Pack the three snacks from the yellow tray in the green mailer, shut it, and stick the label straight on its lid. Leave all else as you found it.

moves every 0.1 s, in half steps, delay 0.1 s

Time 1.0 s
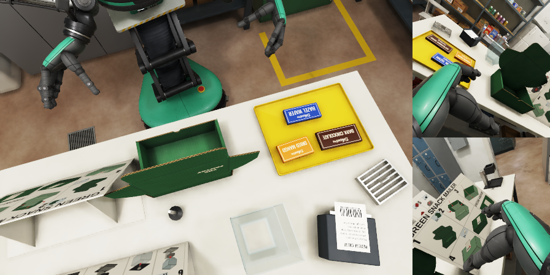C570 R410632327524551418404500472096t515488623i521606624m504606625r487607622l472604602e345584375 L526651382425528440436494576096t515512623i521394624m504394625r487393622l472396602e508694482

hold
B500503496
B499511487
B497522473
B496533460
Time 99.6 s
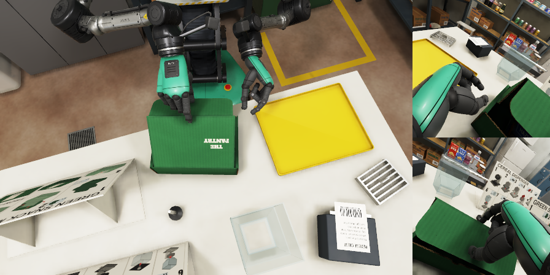C570 R482648325513593466499466406032t516515624i516580625m506543569r490540562l479540556e396638390 L523661330451547427417500556005t516463623i515431625m506456568r490458560l479460554e573680436

R498526501463500502500t499496500i499503500m500500505r500501504 L551460446508528494500t499505501i499504500m500501505r500502504l500500502
R498528500463502502500t500498500i500502500 L541466456505524495500i500503500
R498528500461502501500r500500502l500500502 L525478473503514497500
R500532502461500501500t499502500i500497500 Lm500500501r500499502l500500502
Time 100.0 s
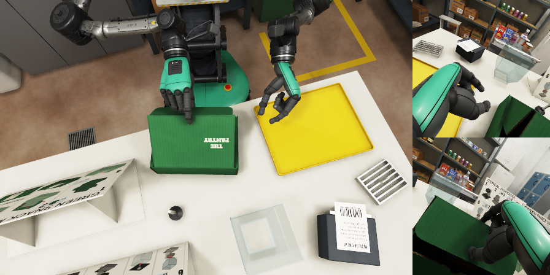C570 R482652325513581442499442419035t515512624i515582625m506543574r490541565l479540558e393644393 L533654320440553440429500570009t515470624i515435625m507457573r490461564l478460557e580672431

R499536506465500502500t500504500i500496500e489528512
R498538508471500501500t500509499i500492499m500500498r500500498l500500499e493524511
R498538508479500501500t501512499i501488499m500500497r500500497l500500497e496522509 Ll501500501
R501532506488500499500m500500497
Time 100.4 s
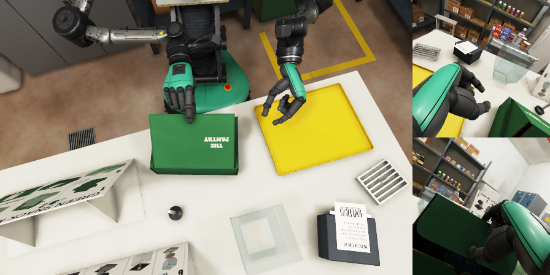C570 R482658326513566426500425434031t515515624i515580625m506543573r491540565l479539558e391649395 L533653320440553440429500571009t515470625i515435625m507457574r490460566l478460559e580672431

R501522504494500501500t500511499i501488499m500500497r500500497l501501498
R500510500m500500497r500500497l501501498 Ll500501501
Rt500505499i501493499m500500497l501501498
Rt500502500i501494500m500500497r499500497l500500498 L500500498
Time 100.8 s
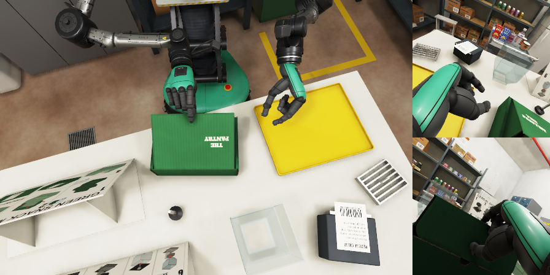C570 R483661327514562423500422437024t516521624i515578625m506543568r491540561l479541555e391650396 L533653320440553440429500571009t515470625i515435625m507457574r490460566l479461560e580672431

Rt500501500i501495500m500501498r499501498
Rt499499500i500496500m500501500r499501500
R501506496498500500500m500500501r500501501l500500501
R505506497492500500500t499498500m500500504r500500503l501499502
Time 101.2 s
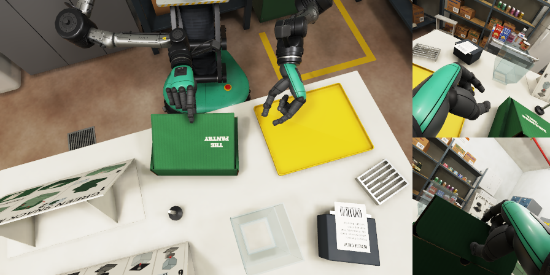C570 R483661327514562423500422437025t515521624i515578626m506544567r490541559l479540554e391650396 L533653320440553440429500571009t515470625i515435625m507457574r490460566l479461560e579672431

R506510501489500502500t500502500m500499507r500499506l500499506
R505518503489500502500t501507500i501491499m500500504r500500503l500499503
R503520505t502511499i502486498m500500498r500501498l500501499
R502514500m500500497r500500497l501501497
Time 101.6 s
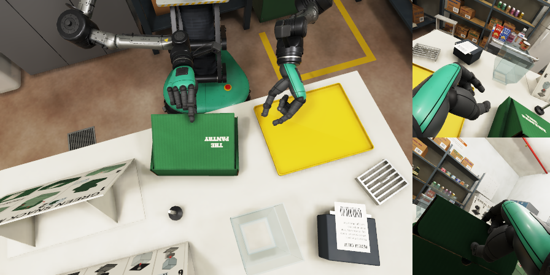C570 R483662328514557419500418443023t515523624i514577625m506543573r490540564l478539558e392653396 L533653320440553440429500571009t515470625i515435625m507457574r490460566l479461560e579672431

Ri501490499m500500497r500500497
Rt500505499i501494499m500500497r500500497l500501498
Rt500502500i501496500m500500497l500500498
R500502500502500499500t500501500i501497500m500500499r500500499
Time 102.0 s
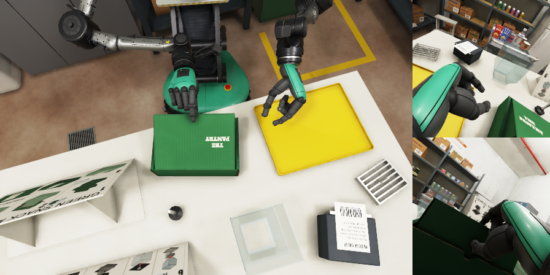C570 R483663328514557419500418443018t516526624i515573625m506544568r490541560l479541554e392653396 L533653320440553440429500571009t515470625i515435625m507457574r490460566l479461560e579672431

R500502502511500498500t500498500i500499500m500500503r500500502l500500501
R499500504523500499500t500492501i500503500m500500506r500498503l500499502
R500500508533500499500t500489501i500504500m500500506r500500506l500499506e499482494
R502502511537500500500t500493500i500502500e500480492
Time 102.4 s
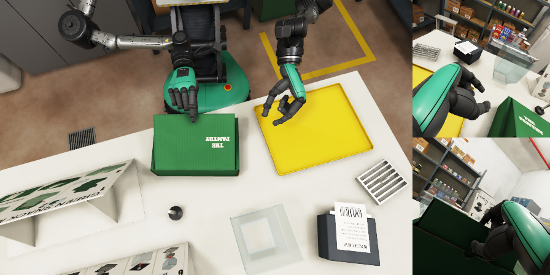C570 R483664329514565425500425434024t515521624i515577626m506543572r490539562l478540555e391651396 L533653319440553440429500571009t515470625i515435625m507457574r490460566l479461560e580672431

R502502511539500501500t500493500i500503500l501499503e504482493
R501508513541500499500l501500501e506486493
R501510515541500499500t500495500i500503500r500500501
R501520515537500498500t500495500i500502500
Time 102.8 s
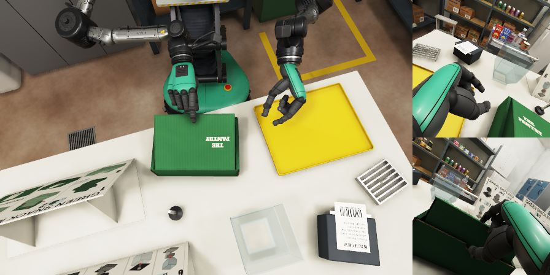C570 R483665332514583446500445416036t515513625i515584626m506543574r490540566l479539560e392648395 L533653320440553440429500571009t515470625i515435625m507457574r490460566l479461560e579672431

R501528515527500500500
R499534512516500500500
R500532510i500498500
R500528508i500496500
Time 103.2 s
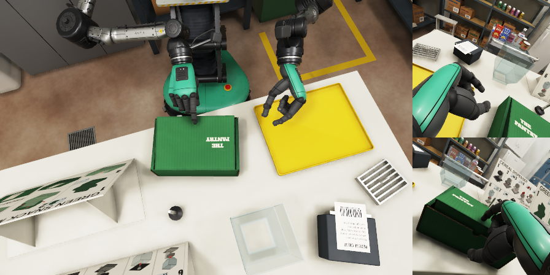C570 R483671335514591460500460408043t515509625i515589625m506543574r490540566l479539560e393650395 L533653319440553440429500571009t515470625i515435625m507457574r490460566l479461560e579672431

R501524506
R500518502i501494500
R500514500
R500510500i501494500
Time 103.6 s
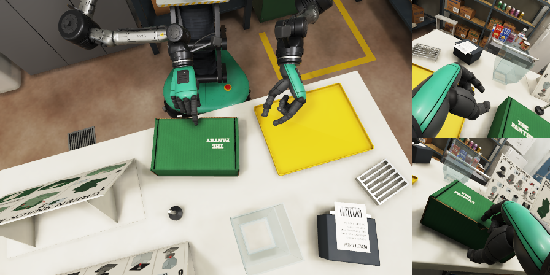C570 R483675336514591460500460408042t515508625i515588625m506543574r490540566l479539560e393652396 L533653320440553440429500571009t515470625i515435625m507457574r490460566l479461560e579672431

R500508502i500494500
hold
Ri500492500
hold
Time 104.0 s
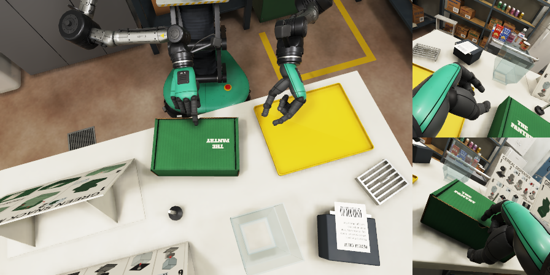C570 R483676336514590459500459409043t515508625i515588625m506543574r490540566l479539560e392652396 L533653320440553440429500571009t515470625i515435625m507457574r490460566l479461560e579672431

R497506497i501491501
R494506492i501490501
R489506487e492492500
R484506480i500491500
R481508477i499493500
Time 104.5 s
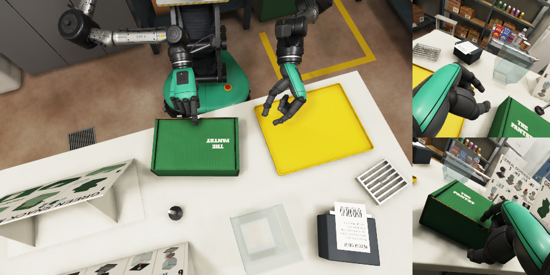C570 R483675335514590459500458409040t515508625i517584626m506543574r490540566l479539560e391651396 L533653320440553440429500571009t515470625i515435625m507457574r490460566l479461560e579672431

R480510479
R485512484i498498500
hold
Ri498500500
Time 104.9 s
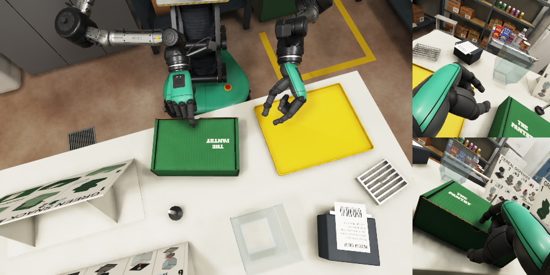C570 R481675332514590459500458409039t515508625i516581626m506543574r490540566l479539560e390651396 L533653320440553440429500571009t515470625i515435625m507457574r490460566l479461560e579672431

Ri498499500
Ri498500500
R493508494 L503500495499500496500t500501500
R494500492i499500500 L512498491498500489500
R491484494i499500500 L524496485495498478500t500502500i500499500
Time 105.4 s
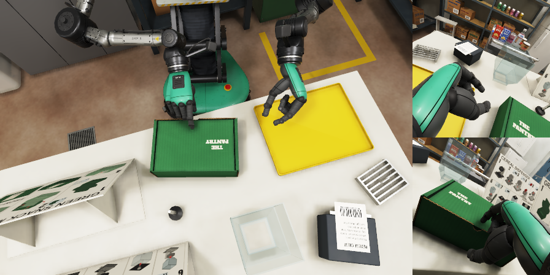C570 R480675332514590459500459409040t515508625i514583625m506543574r490540566l479539560e390650396 L535653319442555440429503571010t515471625i515435625m507457574r490460566l479461560e580671431

R492458498i499500500 L536492478494498466500
R484434500503496495500t500504500i501498500 L545490475491498459500t501502500i500498500
R468422497509490488500e459464509 L549490476489498457500
R455430490515482481500t499509500i501495500 L547492476490498455500t500502500i499498500
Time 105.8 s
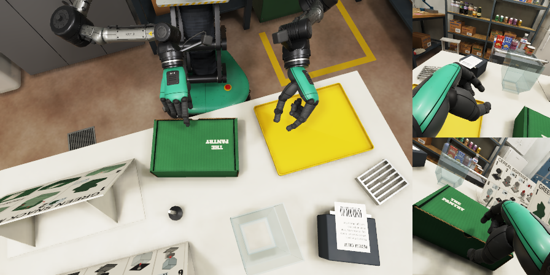C570 R477664331518591463501462407037t515511625i515582625m506543574r490540566l479539560e386646397 L544652314459564435432526569013t515473625i515434625m507457574r490460566l479461560e583667430

R448450478518476473500t499504500i500495500 L545492473490498455500i500498500
R443470470522474468500t500507500i500490500 L548496472491498457500t500502500i500498500
R442478466525472465500t500510500i500489500 L551500473491498457500
R444478467523472464500t500510500i500488500 L554502471490498457500i500499500e512482501
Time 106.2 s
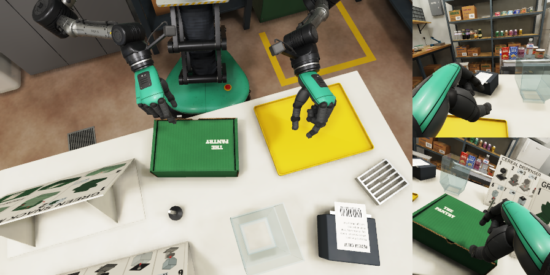C570 R467657327541590482512476404023t515519625i515572626m506543574r490540566l479539560e374643404 L554651308481570431443550566016t515475625i515432625m507457574r490460566l479461560e585663429

R446478467522472466500t500511500i500489500 L556506470490498457500
R451480470519476470500t500511500i501489500 L561512467490498457500
R460484476516480475500t500510500i501494500 L566520464490498457500
R476492486510486482500t500505500i501496500 L570524463490498457500
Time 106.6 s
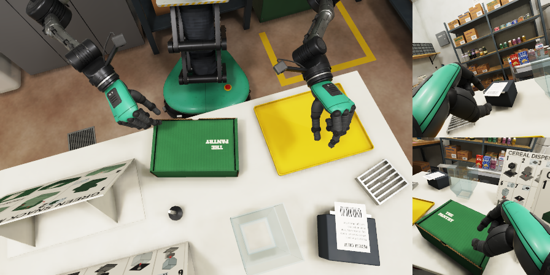C570 R457652321561579505526486404002t515534625i516559626m506543574r490540566l479539560e371643406 L570654300506566425464571560016t515475625i515431625m507457574r490460566l479461560e586661429

R491496494t500502499i500496499 L570526463490498457500
Rt501506498i501492498m500500499r500500498l500500499 L561522467490498463500
Rt500501500i500499500m500500501r499500500l500499500 L547518474492498472500
Ri500502501m500500501l500499500 L530510484496498483500
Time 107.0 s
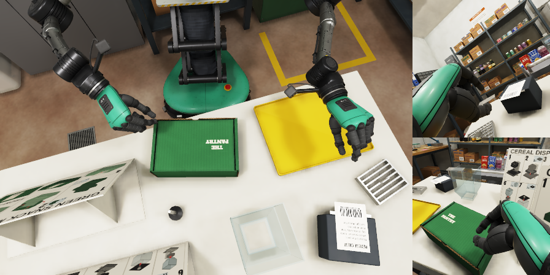C570 R457652321562578507527487405000t515538624i517554625m506543574r490540565l479539559e371644406 L581658294521559422480581556016t515475625i515431625m507457574r490460566l479461560e584663427

Rr500500501l500500501 L512504494498498491500
Rl500501500
L500500502500500500500
hold
